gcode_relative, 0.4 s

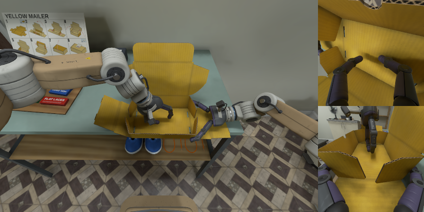R 439 -118 31, 3 98 -22, 100 -2 2, 126, tips 0 -95 131, 0 95 133. L 438 -17 28, 10 -42 -90, -20 88 -43, 37, tips 0 26 145, 0 -28 147. Base. Head 0 50. Camera 102 -2 517, 64 0 -77, 0 -100 0

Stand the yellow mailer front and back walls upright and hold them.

T1 G91 G1 X0.4 Y-2.0 Z1.5 A0.6 B0.1 C0.1 S126.1
T1 M100 (thumb) 0.0 4.9 3.0
T1 M100 (index) 0.0 -7.3 3.6
T2 G91 G1 X0.0 Y0.0 Z0.0 A0.0 B0.0 C0.0 S61.5
